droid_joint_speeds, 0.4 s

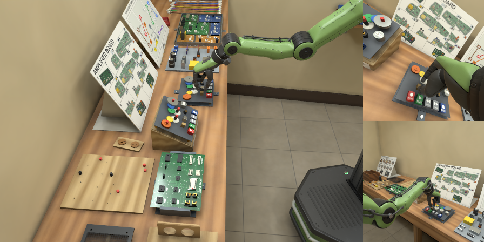R joints 42 10 58 -64 20, 707 -268 58, 3 7 -100, 93 -38 0, 5, tips 15 33 124, 15 61 125, 7 44 72, -10 40 66. Torso joints 714. Base. Camera 975 921 894, -11 -76 -64, -99 17 -2

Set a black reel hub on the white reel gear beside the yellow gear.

[0.03, 0.01, 0.11, -0.14, 0.01, 0.95, 0.000, 0.000, 0.000, 0.000, 0.000, 0.000, -0.002, 0.000, 0.003, 0.000, 0.000, 0.000, 0.000, 0.000, 0.000, 0.000]
